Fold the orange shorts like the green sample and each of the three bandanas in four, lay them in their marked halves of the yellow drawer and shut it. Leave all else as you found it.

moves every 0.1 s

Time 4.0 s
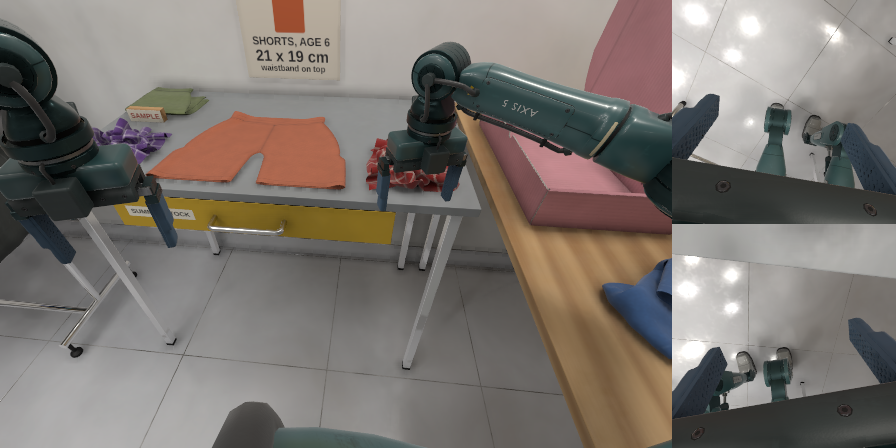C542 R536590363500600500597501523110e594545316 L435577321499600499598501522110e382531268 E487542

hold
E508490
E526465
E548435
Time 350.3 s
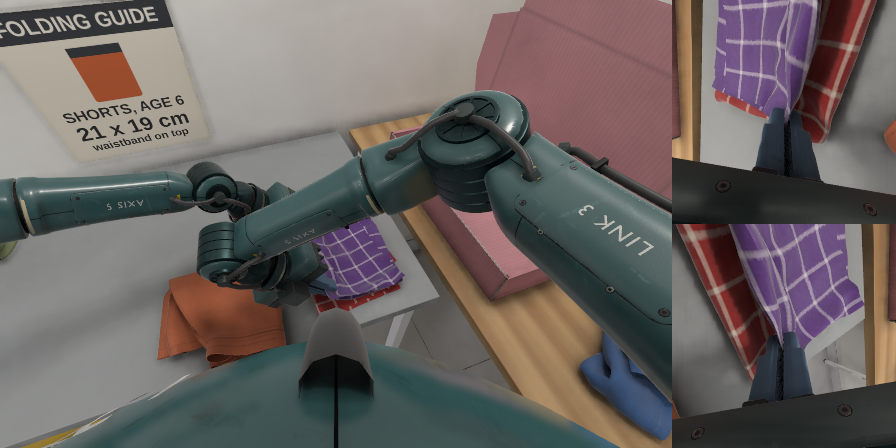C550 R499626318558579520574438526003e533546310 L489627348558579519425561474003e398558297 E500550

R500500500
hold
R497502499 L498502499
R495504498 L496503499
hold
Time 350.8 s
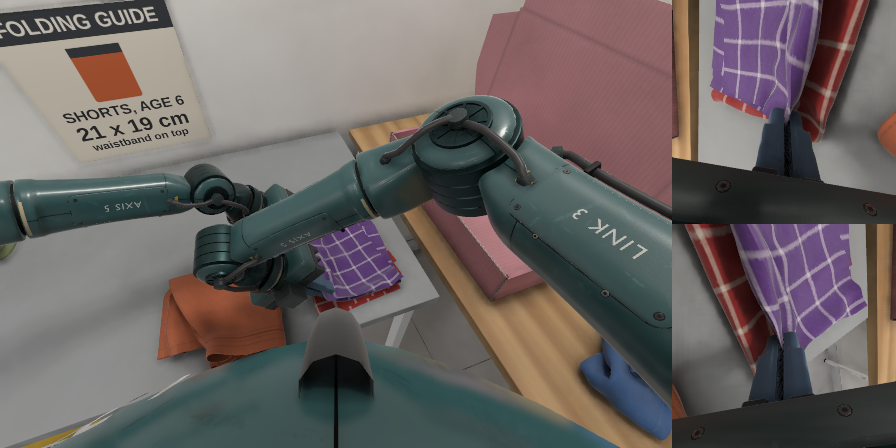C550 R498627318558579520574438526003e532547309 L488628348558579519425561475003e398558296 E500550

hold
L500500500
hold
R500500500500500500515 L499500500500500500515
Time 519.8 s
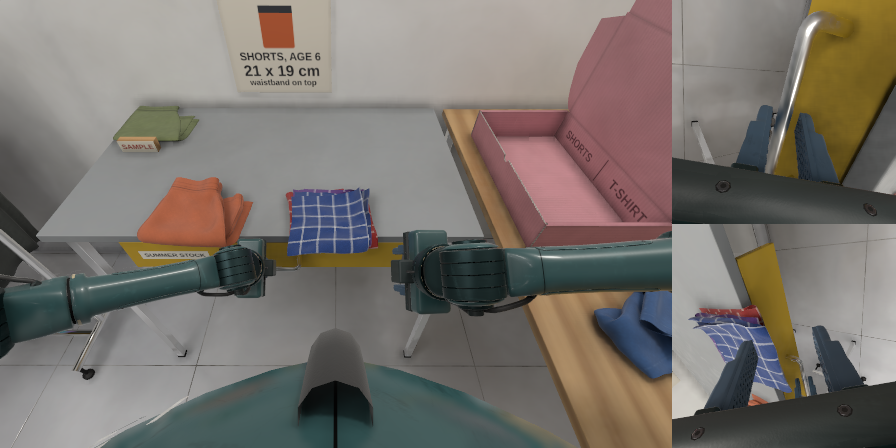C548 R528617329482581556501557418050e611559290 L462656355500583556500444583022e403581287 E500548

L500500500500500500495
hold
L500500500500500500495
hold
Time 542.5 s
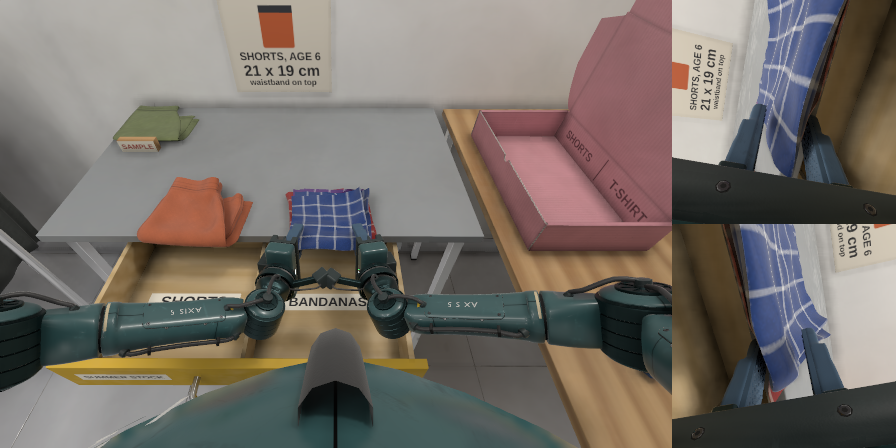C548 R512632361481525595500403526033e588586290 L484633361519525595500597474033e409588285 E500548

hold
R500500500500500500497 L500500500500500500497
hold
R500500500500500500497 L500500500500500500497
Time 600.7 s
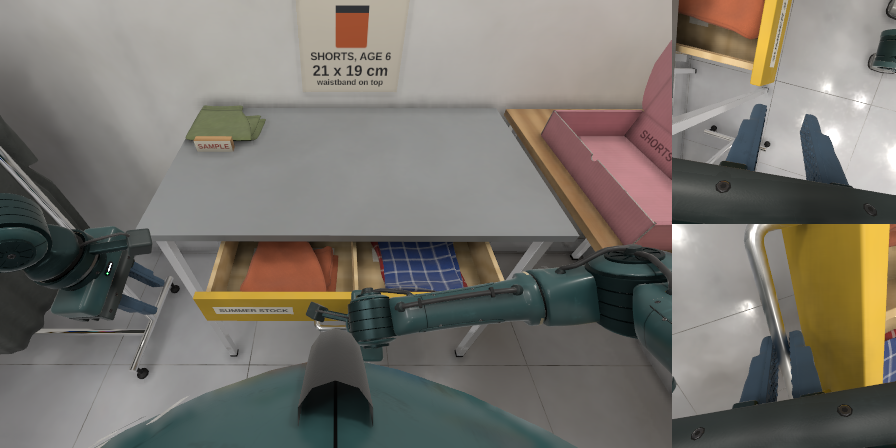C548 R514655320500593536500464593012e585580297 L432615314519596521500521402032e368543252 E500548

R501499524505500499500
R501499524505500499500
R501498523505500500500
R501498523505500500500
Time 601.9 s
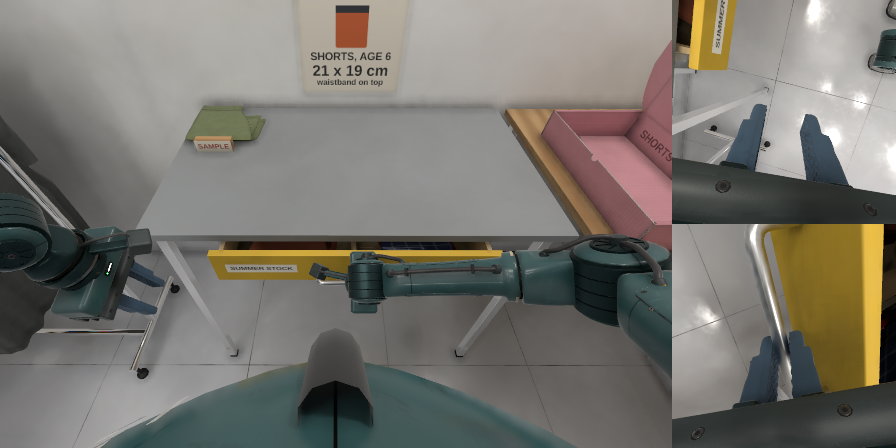C548 R514655346500586551500449586012e580578300 L432615314519596521500521402032e368543252 E500548

R501497514
R501498510503500500500
hold
hold
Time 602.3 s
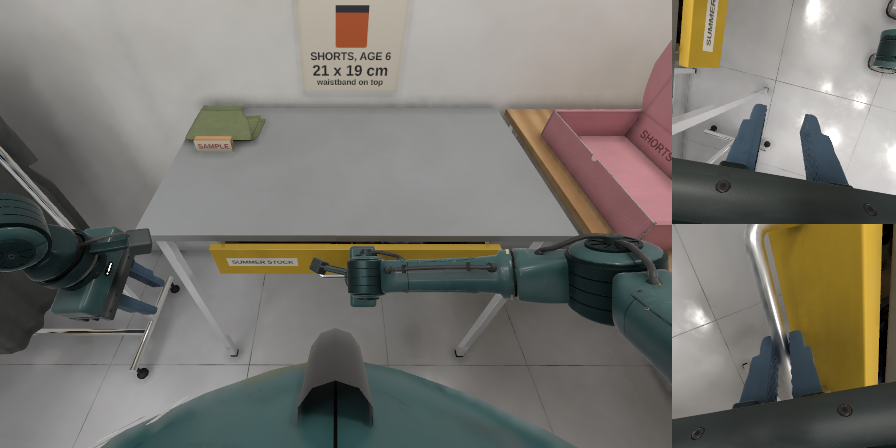C548 R514655350500584554500446584012e579578300 L432615314519596521500521402032e368543252 E500548

hold
R501498503
R501498505
R501498506
R501498506
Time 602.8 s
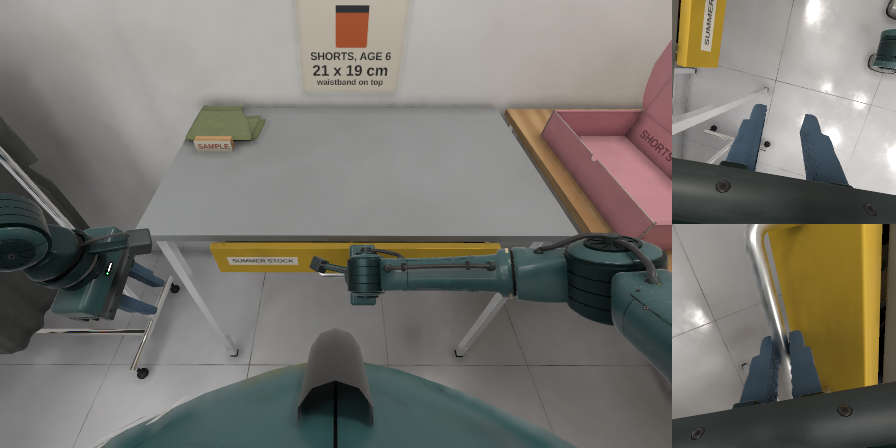C548 R514655351500584554500446584012e579578300 L432615314519596521500521402032e368543252 E500548

R501498506
R501497506
R501497506
R501497506
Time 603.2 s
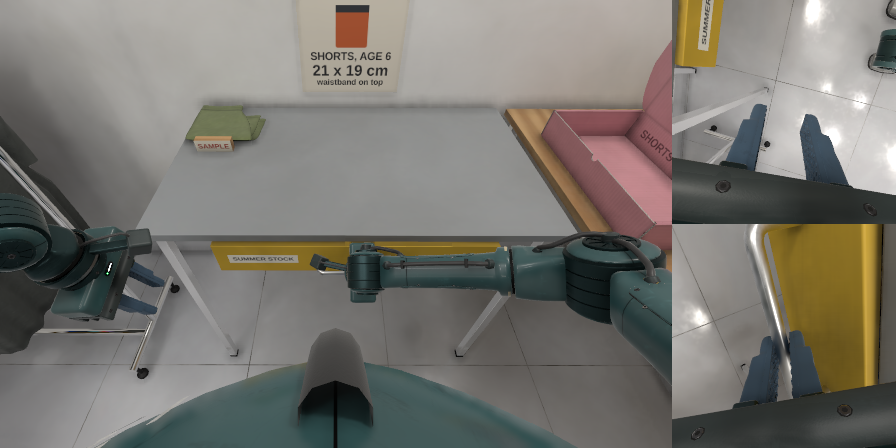C548 R514655352500584554500446584012e579578300 L432615314519596520500521402032e368543252 E500548

R501497506
R501497505
R501497505
hold
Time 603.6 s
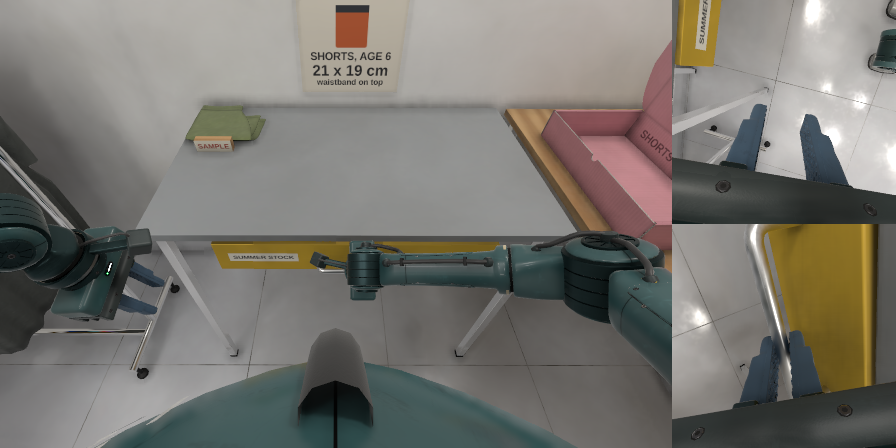C548 R514655353500584554500446584012e578578300 L432615314519596521500521402032e368543252 E500548

R501497504
R501497504
R501497505
hold
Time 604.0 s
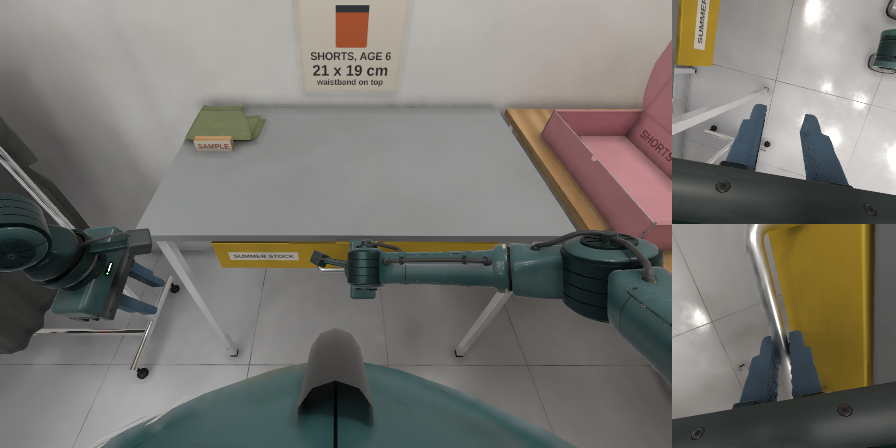C548 R514655354500584554500446584012e578578301 L432615314519596521500521402032e368543252 E500548

R501497504
R501497504
R501497505
hold
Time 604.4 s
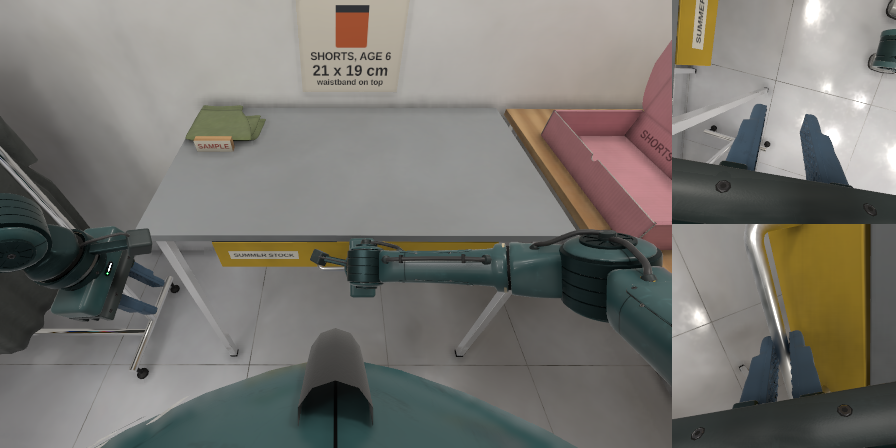C548 R514655355500584554500446584012e578578301 L432615314519596521500521402032e368543252 E500548

R501497504
R501497504
R502497504
R502497504
R502497505
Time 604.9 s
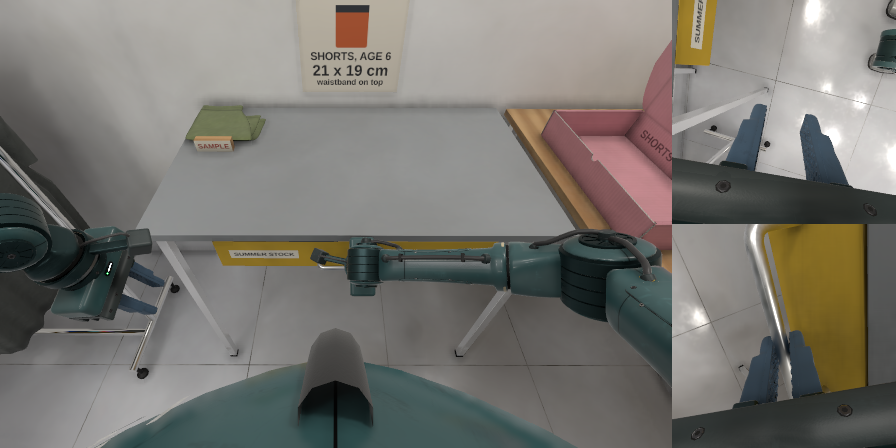C548 R514655355500584554500446584012e577578301 L432615314519596521500521402032e368543252 E500548

hold
R501497506
hold
R502497507
R500500500500500500500
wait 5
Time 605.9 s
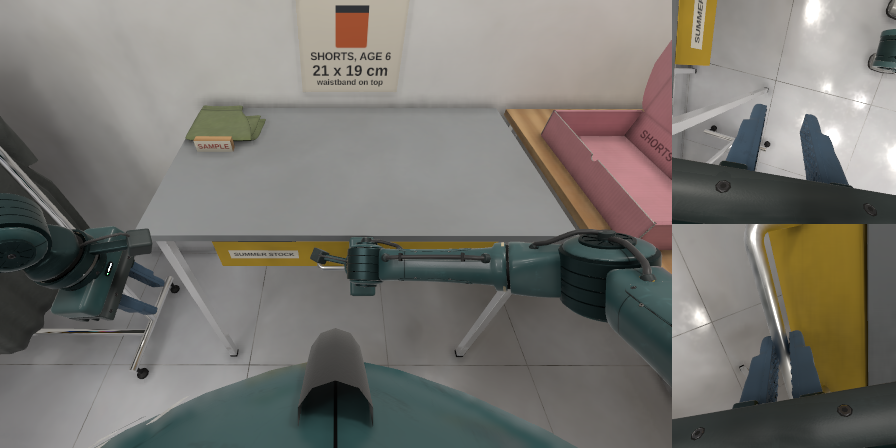C548 R514655355500584554500446584012e577578301 L432615314519596521500521402032e368543252 E500548

R500500500500500500516
hold
hold
hold
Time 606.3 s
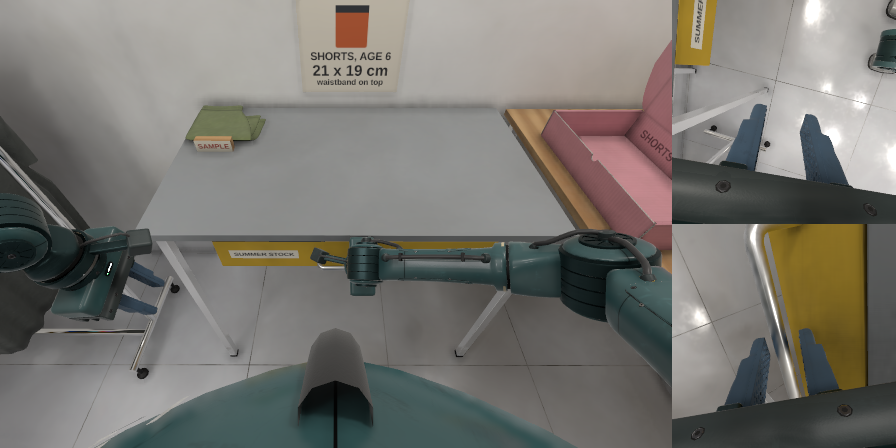C548 R514655355500584554500446584028e577578301 L432615314519596521500521402032e368543252 E500548

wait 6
R500498499
R500495497
R500492495
R500489493
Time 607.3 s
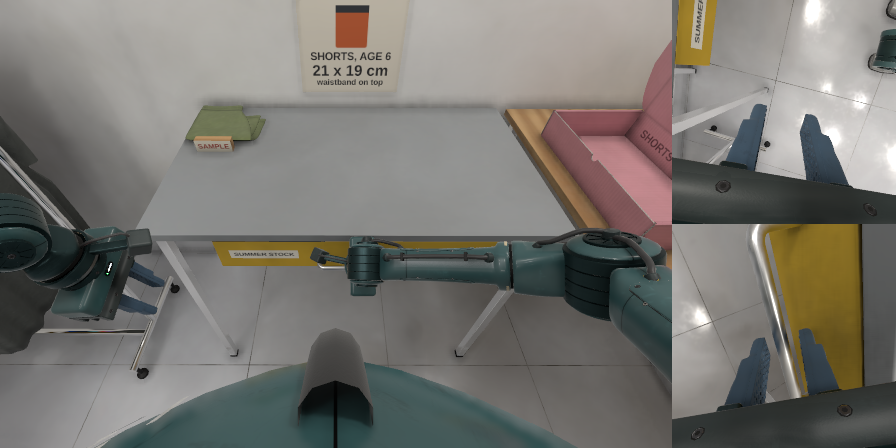C548 R514654354500584554500446584028e578577301 L432615314519596521500521402032e368543252 E500548

R500486491
R500484490
R500483489
R499483490
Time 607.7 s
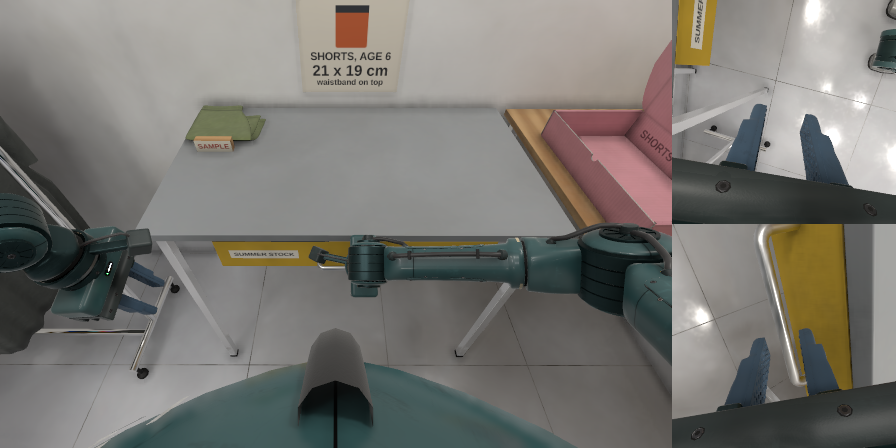C548 R514648351500584554500446584028e582575301 L432615314519596521500521402032e368543252 E500548

R500488492
R500495496
R500499499
hold
hold
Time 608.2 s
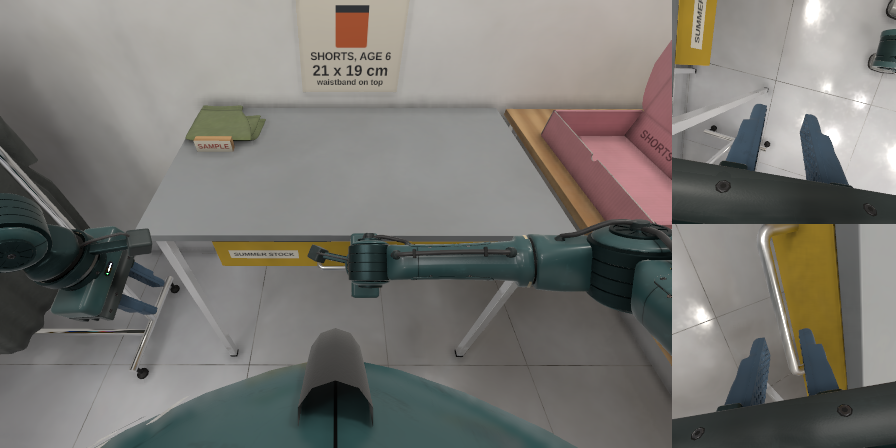C548 R514644348500584554500446584028e583574301 L432615314519596521500521402032e368543252 E500548

R502496495500500500540 L500500500500500500540
R505491490500500500540 L500500500500500500540
R509485485500500500540 L500500500500500500540
R512481480500500500540e519490497 L500500500500500500540
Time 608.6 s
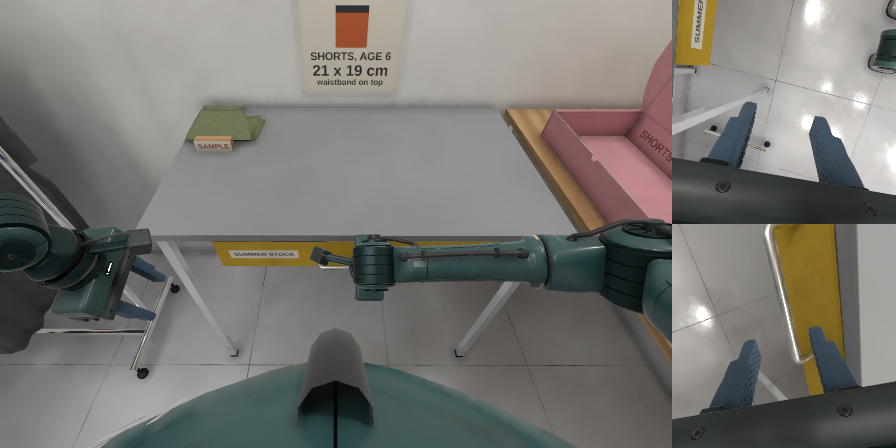C548 R516640344500584554500446584049e587573300 L432615314519596521500521402054e368543252 E500548

R515479477500500500540e521488496 L500500500500500500536
R518479476
R520479477498500500500
R521480478496500501500
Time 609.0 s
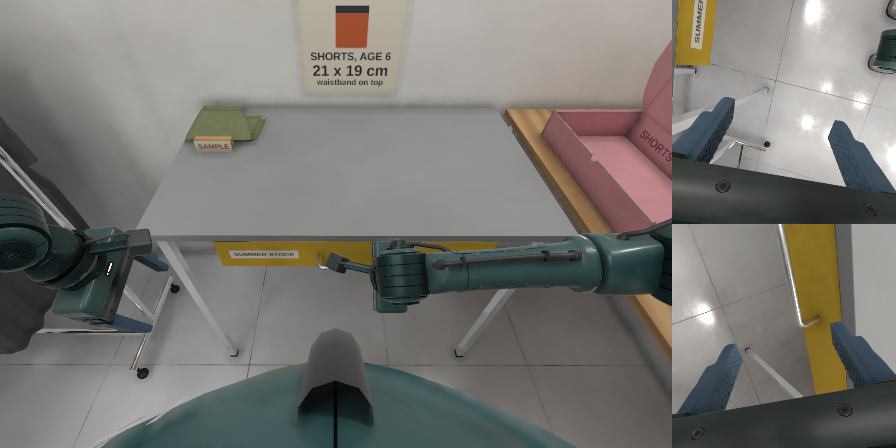C548 R523631334499585553500447585085e596568298 L432615314519596521500521402089e368543252 E500548

R523482478494499503500
R525483479492499503500
R526483480491499503500
R527483481491498504500
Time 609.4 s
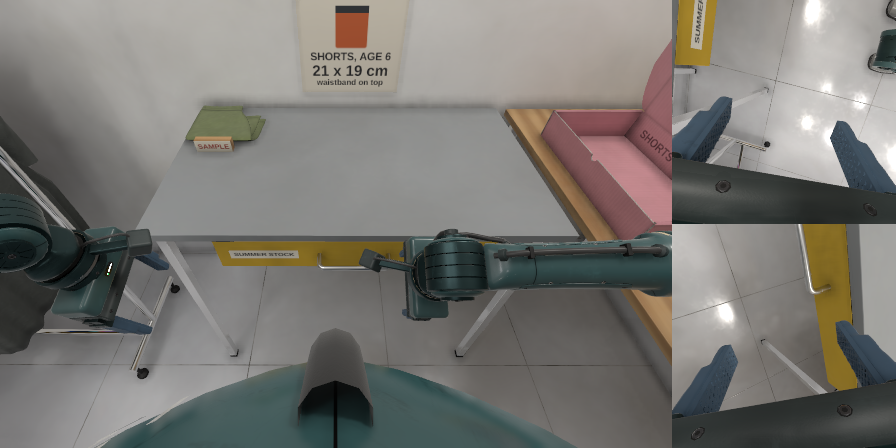C548 R532624326496589546501454589089e610561291 L432615314519596521500521402090e368543252 E500548

R530484481491498504500
R531485482491499504500
R531487484491499503500
R529489487492498503500
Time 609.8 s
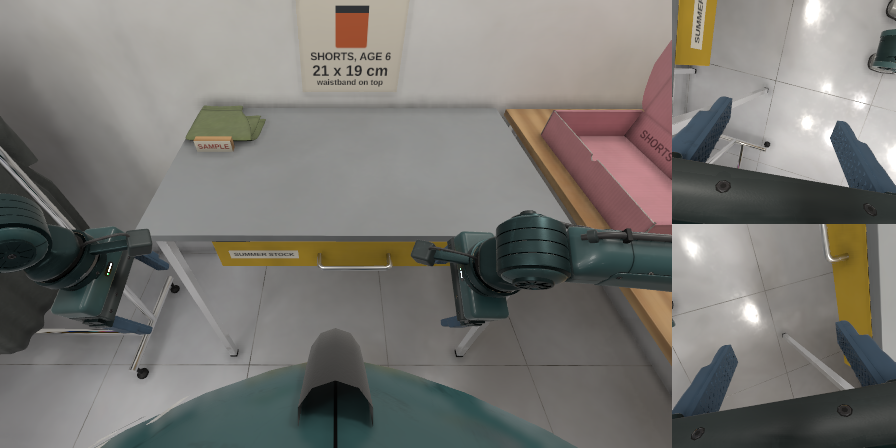C548 R546616317489594532501468595089e623553277 L432615314519596521500521402090e368543252 E500548

R524492489494499502500
R517494493496500502500
R509497497
R503500499499500500500
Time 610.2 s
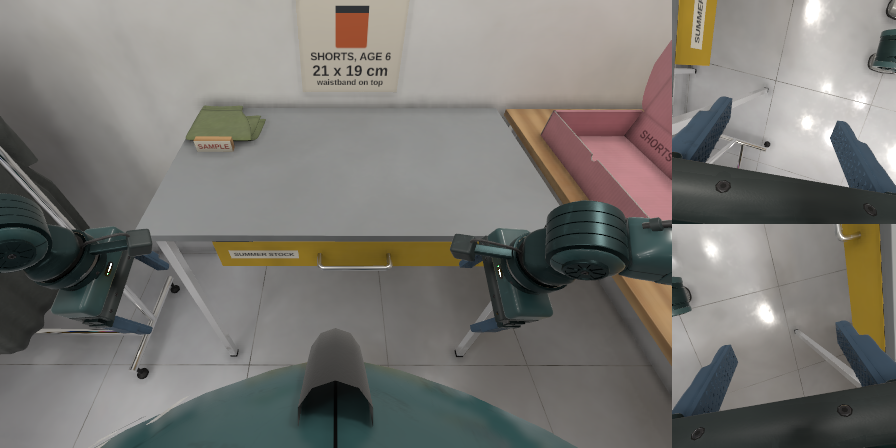C548 R554614314486595526500474596089e629549268 L432615314519596521500521402090e368543252 E500548

hold
hold
hold
hold
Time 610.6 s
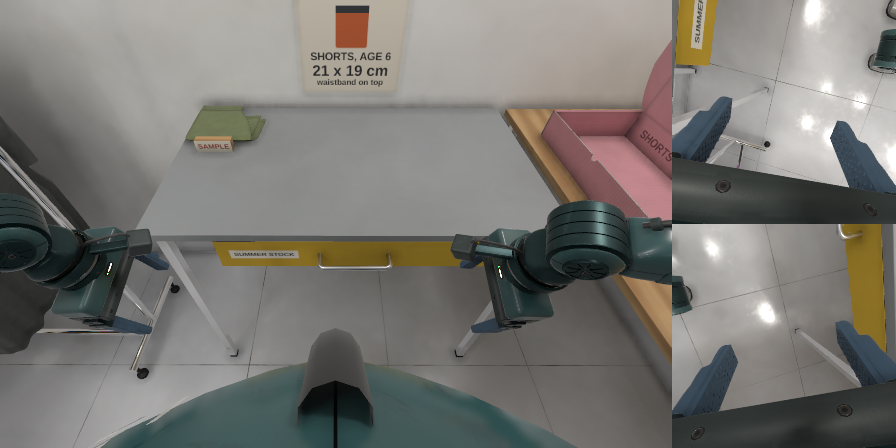C548 R554614314486596526500474597089e629549269 L432615314519596521500521402090e368543252 E500548

hold
hold
hold
hold
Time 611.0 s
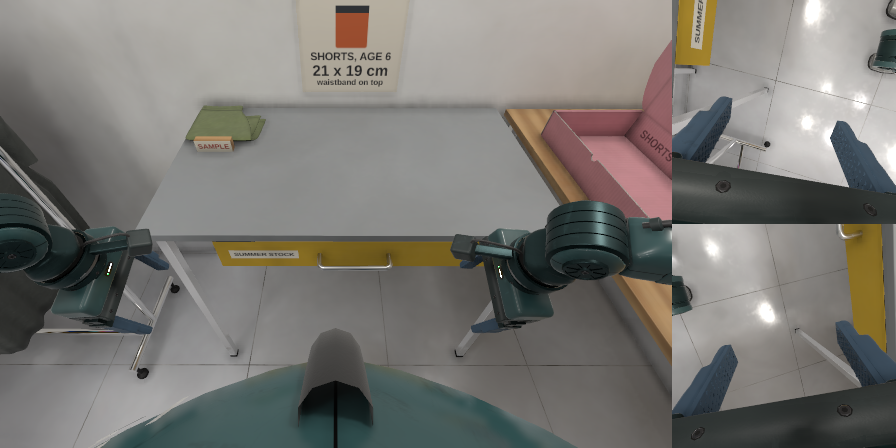C548 R554614314486596526500474597089e629549269 L432615314519596521500521402090e368543252 E500548

hold
hold
hold
hold
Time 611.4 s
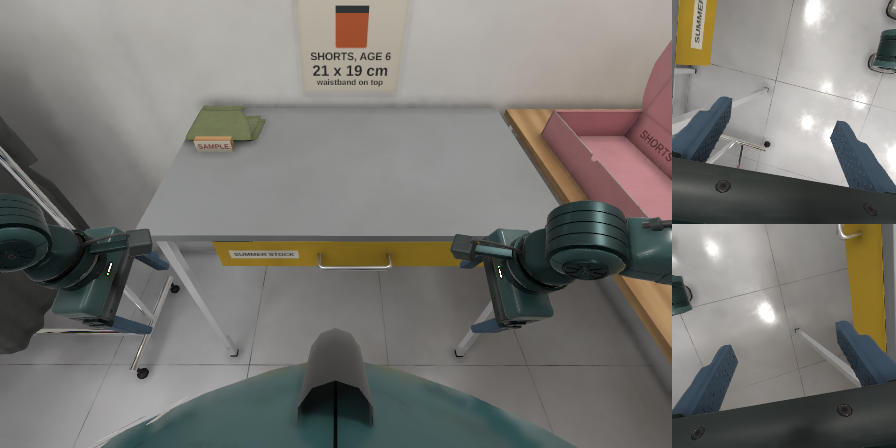C548 R554614314486596526500474597089e629549269 L432615314519596521500521402090e368543252 E500548

done
